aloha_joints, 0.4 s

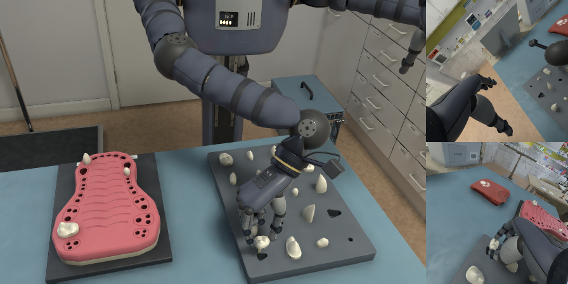R joints 82 -7 -94 45 49 -95 133, 684 -17 82, 25 7 -97, 26 -96 0, 13, tips 15 26 125, 15 66 125, 6 44 67, -10 41 60, -21 40 54. L joints 83 55 -51 108 68 -98 43, 546 275 324, 0 0 -100, -100 0 0, 96, tips 15 12 123, 21 -106 124, 4 -106 125, -13 -107 122, -28 -104 102. Torso joints 738. Base. Camera 1133 -159 682, -77 8 -63, 8 100 2
[1.453, 0.955, -0.885, 1.883, 1.184, -1.713, 0.752, 1.00, 0.015, 0.012, 0.123, 0.021, -0.106, 0.124, 0.004, -0.106, 0.125, -0.013, -0.107, 0.122, -0.028, -0.104, 0.102, 1.425, -0.120, -1.637, 0.789, 0.850, -1.663, 2.325, 0.14, 0.015, 0.026, 0.125, 0.015, 0.066, 0.125, 0.006, 0.044, 0.067, -0.010, 0.041, 0.060, -0.021, 0.040, 0.054, 0.738, 0.000, 0.000, 0.000]

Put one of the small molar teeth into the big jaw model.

[1.457, 0.953, -0.884, 1.880, 1.186, -1.717, 0.751, 1.00, 0.015, 0.012, 0.123, 0.021, -0.106, 0.124, 0.004, -0.106, 0.125, -0.013, -0.107, 0.122, -0.028, -0.104, 0.102, 1.518, 0.206, -1.631, 1.191, 0.901, -1.721, 2.308, 0.00, 0.015, 0.031, 0.124, 0.016, 0.061, 0.124, 0.006, 0.044, 0.067, -0.010, 0.041, 0.060, -0.021, 0.040, 0.054, 0.737, 0.000, 0.000, 0.000]
